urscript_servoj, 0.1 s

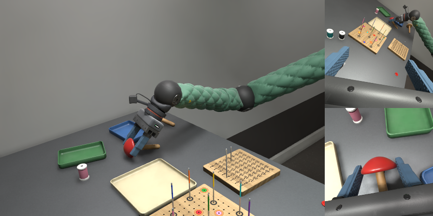R joints 57 22 -49 90 -142 72 24, 978 -20 35, 63 29 -72, 42 -91 0, 63. L joints -24 56 57 132 -73 67 -6, 509 516 247, 70 -60 -39, -56 -80 24, 110. Torso joints 527. Camera 844 799 496, 2 -93 -38, -100 1 -8
servoj([0.9893, 0.3856, -0.8611, 1.5653, -2.4730, 1.2490, 0.4221]) # right
rq_move(109) # right
servoj([-0.4267, 0.9808, 0.9888, 2.3059, -1.2744, 1.1631, -0.1063]) # left
rq_move(0) # left
set_torso([0.527])

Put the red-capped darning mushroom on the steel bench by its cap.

servoj([0.9891, 0.3855, -0.8617, 1.5656, -2.4733, 1.2501, 0.4224]) # right
rq_move(16) # right
